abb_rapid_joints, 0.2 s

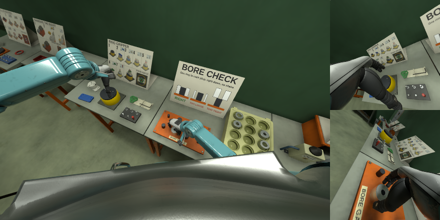R joints 2 14 -32 86 13 -42 -3, 371 -100 914, 2 -1 -100, 84 54 1, 56, tips 16 11 124, 22 81 125, 4 81 126. L joints 70 47 -78 107 43 -72 64, 509 205 1208, 0 0 -100, -100 0 0, 96, tips 15 12 123, 21 -106 124, 4 -106 125. Torso joints 579. Base. Camera 83 -7 1622, 53 -6 -85, -11 -99 0
T_ROB_R: MoveAbsJ [1.6,14.1,-32.4,86.3,13.0,-42.2,-2.7], vmax, fine, tool0;
T_ROB_R: g_MoveTo 55.7;
T_ROB_R: Set_thumb [15.8,10.6,124.4];
T_ROB_R: Set_index [21.5,81.3,125.4];
T_ROB_R: Set_middle [3.6,81.3,125.6];
T_ROB_L: MoveAbsJ [70.1,47.4,-78.5,107.5,43.2,-72.2,63.7], vmax, fine, tool0;
T_ROB_L: g_MoveTo 96.0;
T_ROB_L: Set_thumb [15.2,12.0,123.1];
T_ROB_L: Set_index [21.2,-105.7,124.2];
T_ROB_L: Set_middle [4.1,-106.2,125.3];
Set_torso [579.2];
Set_base [0.0,0.0,0.0];

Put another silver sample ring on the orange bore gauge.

T_ROB_R: MoveAbsJ [1.4,14.4,-32.3,87.9,12.9,-43.5,-2.4], vmax, fine, tool0;
T_ROB_R: g_MoveTo 57.4;
T_ROB_R: Set_thumb [14.8,10.6,124.4];
T_ROB_R: Set_index [21.5,82.4,125.4];
T_ROB_R: Set_middle [3.6,82.5,125.6];
Set_base [-0.1,-0.2,0.0];
